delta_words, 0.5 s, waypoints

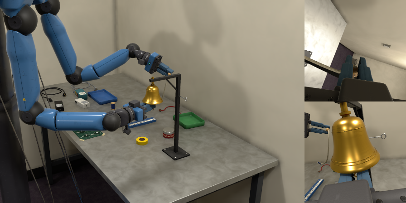R 0 594 1462, 70 -4 71, 71 0 -70, 11. L 90 532 1723, 83 41 -38, 35 -91 -22, 14. Base. Camera 878, 0 37 93, 100 -1 0

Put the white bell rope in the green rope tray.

R left 12 near 12 tipaway 0 open 15 L right 50 up 30 away 50 tipaway 17 cw 4 tipleft 4 close 14 B500500500
